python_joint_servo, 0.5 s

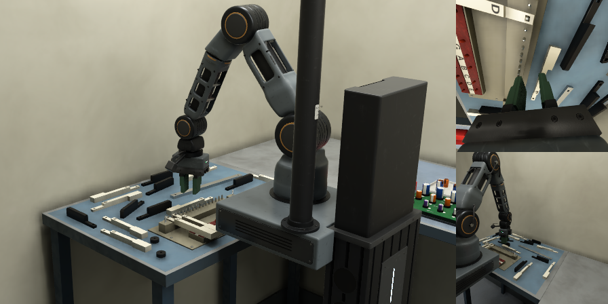R joints -10 28 129 1 23 76, 400 63 81, 0 1 -100, 92 40 0, 26. Torso joints 589. Base. Camera -815 1280 735, 63 -72 -30, -75 -67 2
arm.servo_j([-0.180, 0.487, 2.245, 0.020, 0.410, 1.324])
arm.gripper.move(0.026)
torso.move(0.589)
base.move(0.000, 0.000, 0.000)

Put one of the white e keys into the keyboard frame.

arm.servo_j([-0.050, 0.638, 2.141, 0.007, 0.360, 1.615])
